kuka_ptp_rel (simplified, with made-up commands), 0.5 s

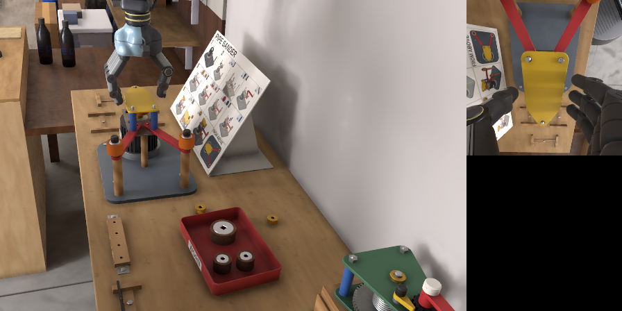R joints 33 31 40 108 -25 50 -120, 680 -22 1044, 0 0 -100, -76 65 0, 88, tips 0 -57 176, 30 54 178, 0 54 178, -30 54 178. Torso joints 538. Camera -220 -833 1572, 75 43 -51, 53 -84 7

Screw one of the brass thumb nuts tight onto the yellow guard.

PTP_REL {A1 0.02, A2 -0.97, A3 0.25, A4 -0.34, A5 0.35, A6 1.12, A7 -0.10}
GRIP(103.2)
SET_thumb({thumb_x 0.0, thumb_y -1.7, thumb_z 0.0})
SET_index({index_x 0.0, index_y 4.0, index_z 0.1})
SET_middle({middle_x 0.0, middle_y 2.6, middle_z 0.0})
SET_ring({ring_x 0.0, ring_y 3.5, ring_z 0.1})
